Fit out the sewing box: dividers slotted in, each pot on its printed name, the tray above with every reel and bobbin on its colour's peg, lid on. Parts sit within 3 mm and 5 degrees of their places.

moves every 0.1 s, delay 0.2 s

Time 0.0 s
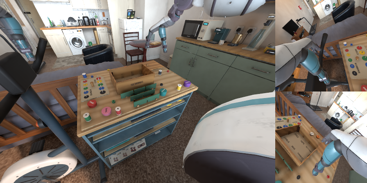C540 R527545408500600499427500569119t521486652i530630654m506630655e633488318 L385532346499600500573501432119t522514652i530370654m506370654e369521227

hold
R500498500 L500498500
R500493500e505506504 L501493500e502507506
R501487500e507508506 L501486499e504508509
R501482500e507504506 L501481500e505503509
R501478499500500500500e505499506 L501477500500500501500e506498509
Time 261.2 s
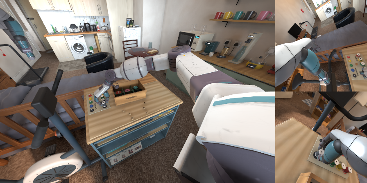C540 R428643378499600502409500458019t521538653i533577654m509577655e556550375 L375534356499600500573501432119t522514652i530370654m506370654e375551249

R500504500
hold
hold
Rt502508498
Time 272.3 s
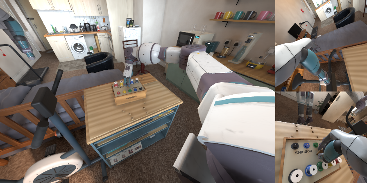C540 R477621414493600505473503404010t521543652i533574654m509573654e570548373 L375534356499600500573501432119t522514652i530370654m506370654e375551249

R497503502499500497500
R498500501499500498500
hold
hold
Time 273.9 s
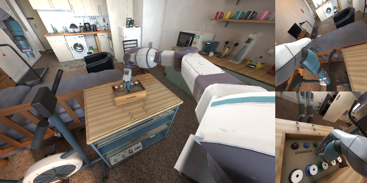C540 R476632415499600502473502404010t521543652i533574654m509574654e563551374 L375534356499600500573501432119t522514652i530370654m506370654e375550249

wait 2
R500500500t501513496i499493498m500494498
Rt499500500i500499500m500499500
Rt500499500i500501500m500501500
hold
Rt500500499i500501500m500501500
Ri500501500m500501500
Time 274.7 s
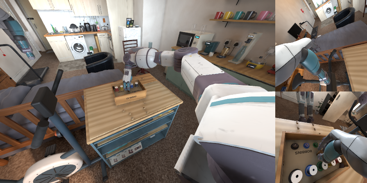C540 R476632415499600503473502404014t521541653i534575654m509575654e563551374 L375534356499600500573501432119t522514652i530370654m506370654e375550249

Rt500497500i500504500m500504500
Rt500497500i499504500m500505500
hold
Rt500498500i500501500m500501500
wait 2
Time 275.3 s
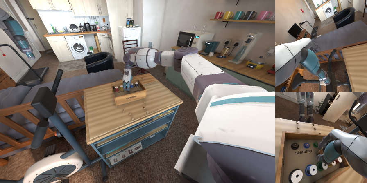C540 R476632415499600503473502404022t521537652i533579654m509580654e563551374 L375534356499600500573501432119t522514652i530370654m506370654e375550249

R500491500t501499501
R501481500
R502472502500502500500
R504471506500505500500t500498500i500502500m500502500
R506478512499510500500t500494500i500506500m500506500e507491499
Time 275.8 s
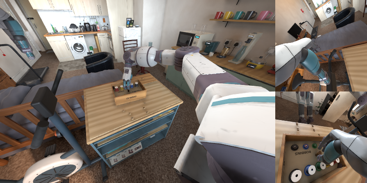C540 R477627415499600503472502404023t521536653i533579654m509579654e564550374 L375534356499600500573501432119t522514652i530370654m506370654e375550249

R509490517499515500500t500494500i500507500m500507500
R510495521500517500500i500505500
R512496522500518500500
R511496521500518501500
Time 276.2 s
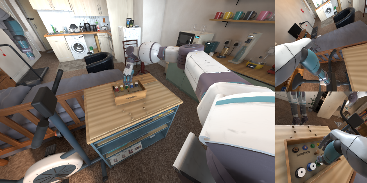C540 R480619421499600502456502410034t521531653i533585654m509585654e568547373 L375534356499600500573501432119t522514652i530370654m506370654e375550249

R512496520500518500500
R512496521500518500500
R511496521500518501500e512497497
R511497521500518501500e512497497
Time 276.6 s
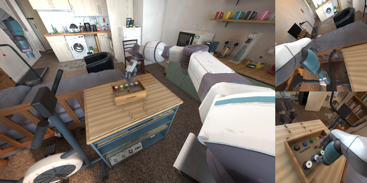C540 R485618430500600502434502425036t521530653i534586654m509587654e573547372 L375534356499600500573501432119t522514652i530370654m506370654e375550249

R511497521500518500500e511498497
R511500520500518500500e511500497
R511500520501518500500e511498497
R511500520501518500500
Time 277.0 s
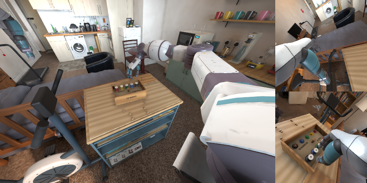C540 R489616439501600501416501446036t521530653i534586654m509587654e577546371 L375534356499600500573501432119t522514652i530370654m506370654e375550249

R511501520501518500500
R511505519500517500500
R511505519500517501500
R511505520501518501500
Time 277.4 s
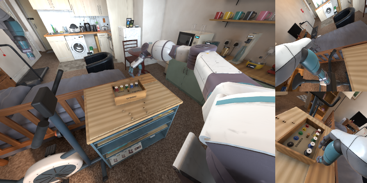C540 R494617448501600501405502470036t521530653i534586654m509587654e581546370 L375535356499600500573501432119t522514652i530370654m506370654e375551249

R511506519501518500500
R510507518500518500500
R510508518500518500500
R510510519501518500500e507497497
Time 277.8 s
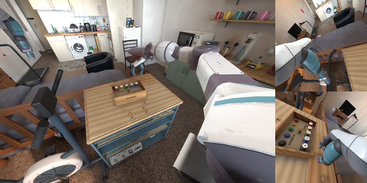C540 R498620456501600500400501496036t521530653i534586654m509587654e584547369 L375535356499600500573501432119t522514652i530370654m506370654e375551249

R510511519501518500500
R510511518501518501500
R510513517501517501500
R510514518501517500500
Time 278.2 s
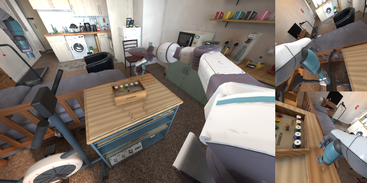C540 R503623464501600500403501523036t521530653i534586654m509587654e586547368 L375534356499600500573501432119t522514652i530370654m506370654e375551249

R510513518501518500500
R509513518501518500500
R510513518501518500500
R509513517500518500500
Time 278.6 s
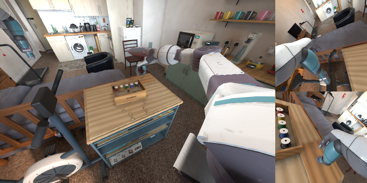C540 R507629472500600499412501548036t521530653i534586654m509587654e586548368 L375534356499600500573501432119t522514652i530370654m506370654e375550249

R510514517500518500500e494497502
R510514518501518500500
R509512518501517500500
R506510512501513499500
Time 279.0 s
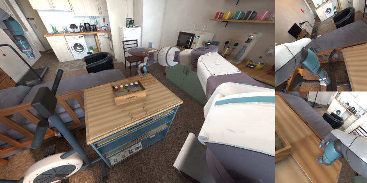C540 R511635480500600499429501570036t521530653i534586654m509587654e584549369 L375534356499600500573501432119t522514652i530370654m506370654e375551249

R504507508501508499500
R503504504501505499500
R502502503
R500501501500501500500
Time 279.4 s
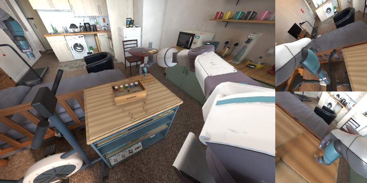C540 R514638485500600499441500581036t521530653i534586654m509587654e582549370 L375535356499600500573501432119t522514652i530370654m506370654e375551249

hold
hold
hold
hold
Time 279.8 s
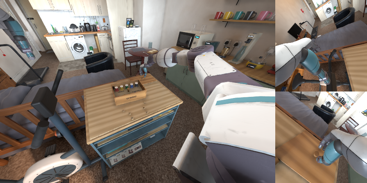C540 R514639485500600500443500582036t521530653i534586654m509587654e581549370 L375535356499600500573501432119t522514652i530370654m506370654e375551249

R500491500
R500483500500499500500
R500484500500493500500
R500492501500487500500
R500499502500484500500
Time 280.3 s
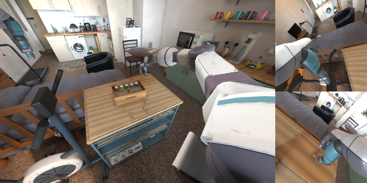C540 R514635485500600500442500582036t521530653i534586654m509587654e582547369 L375535356499600500573501432119t522514652i530370654m506370654e375551249

R500502502500482500500
R500503501500482500500
R500504501500482500500
R500505501500482500500
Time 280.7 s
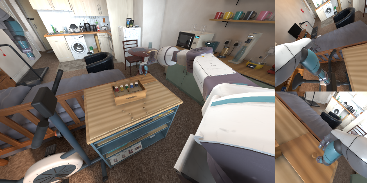C540 R514633486500600500426500567036t521530653i534586654m509587654e579551370 L375535356499600500573501432119t522514652i530370654m506370654e375551249

R499505500499482500500
R499506501499483499500
R499506502500484499500
R499505500500487499500
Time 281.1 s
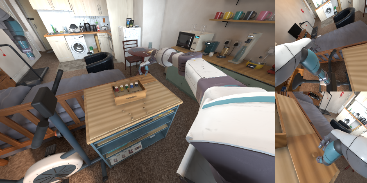C540 R514635486500600500410500544036t521530653i534586654m509587654e568557373 L375534356499600500573501432119t522514652i530370654m506370654e375551249

R499502499499493499500
hold
hold
R502500500
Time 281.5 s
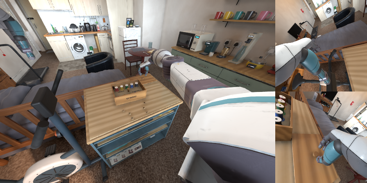C540 R513637486499600500404499527036t521530653i534586654m509587654e547563374 L375535356499600500573501432119t522514652i530370654m506370654e375551249

R501500500500500500500
hold
R499500500
hold
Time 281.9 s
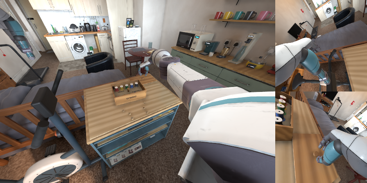C540 R513637486500600500404500527036t521530653i534586654m509587654e544564374 L375534356499600500573501432119t522514652i530370654m506370654e375551249

R500500501500501500500e508498500
R501499502500504499500
R502499500500508500500
R501499498500513501500
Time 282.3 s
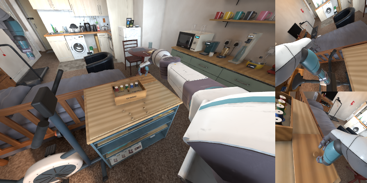C540 R513637486500600500404500527036t521530653i534586654m509587654e546563374 L375534356499600500573501432119t522514652i530370654m506370654e375551249

R501500498500516501500
R500500498501516501500
R499501499501516501500
R500502499501517501500
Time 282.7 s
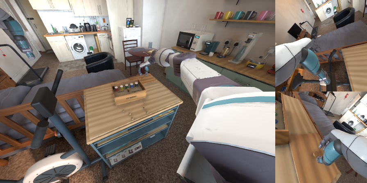C540 R513637486501600499410502543036t521530653i534586654m509587654e565557373 L375534356499600500573501432119t522514652i530370654m506370654e375551249

R500501499501517501500
R501501499500517500500
R500501499500516500500
R500502499501516500500e509487498
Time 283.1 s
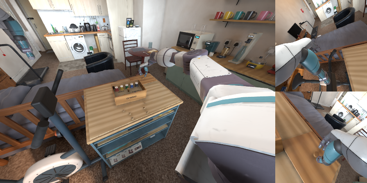C540 R514638485501600500424501564036t521530653i534586654m509587654e577553371 L375534356499600500573501432119t522514652i530370654m506370654e375550249

R500502499501515500500
R499501499500511500500
R500502499500507500500
R500500500500504500500
